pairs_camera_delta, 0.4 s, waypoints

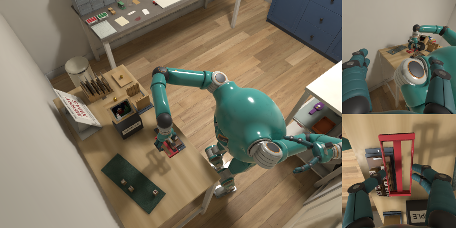R -25 162 1281, 2 56 83, -81 49 -31, 55, tips 0 -37 145, 12 35 146, -12 36 146. L 505 165 989, -99 7 10, -1 -83 56, 126, tips 0 75 145, 12 -74 147, -12 -74 147. Base. Camera 1245, -3 -55 -84

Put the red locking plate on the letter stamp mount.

R: position x=+13 y=-59 z=+39 rotation rx=+0.5 ry=+0.1 rz=-0.7 grip=-15 thumb thumb_x=+0 thumb_y=+9 thumb_z=-1 index index_x=+0 index_y=-8 index_z=-1 middle middle_x=+0 middle_y=-6 middle_z=-1 | L: position x=+0 y=+0 z=+0 rotation rx=+0.0 ry=+0.0 rz=-0.1 | base forward=+0 left=+0 turn_left=+0.0
